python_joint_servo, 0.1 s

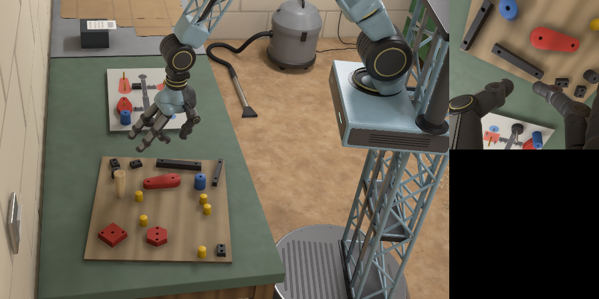R joints -5 36 10 114 -12 31 -6, 642 127 988, 0 -1 -100, 87 48 -1, 29, tips 0 -29 175, 30 119 162, 0 23 177, -30 122 159. Torso joints 620. Base. Camera 540 1535 2031, -3 -79 -61, -100 -3 9
arm.servo_j([-0.085, 0.630, 0.169, 1.986, -0.215, 0.549, -0.099])
arm.gripper.move(0.029)
arm.move_thumb(0.000, -0.029, 0.175)
arm.move_index(0.030, 0.119, 0.162)
arm.move_middle(0.000, 0.023, 0.177)
arm.move_ring(-0.030, 0.122, 0.159)
torso.move(0.620)
base.move(0.000, 0.000, 0.000)

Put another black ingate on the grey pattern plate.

arm.servo_j([-0.209, 0.622, 0.142, 2.019, -0.172, 0.517, 0.074])
arm.gripper.move(0.033)
arm.move_thumb(0.000, -0.029, 0.176)
arm.move_index(0.030, 0.122, 0.159)
arm.move_middle(0.000, 0.027, 0.178)
arm.move_ring(-0.030, 0.125, 0.157)
